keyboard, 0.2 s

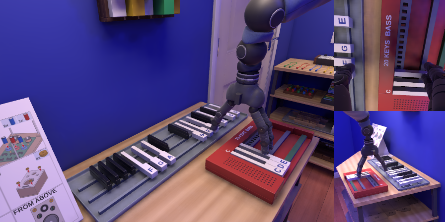R 222 374 593, 0 100 0, 73 0 -68, 152, tips 0 -92 176, 15 90 178, -15 90 178. Base. Camera 438, -1 43 90, 100 3 0

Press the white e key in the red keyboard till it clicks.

> a12 r12 s5 k1 l1
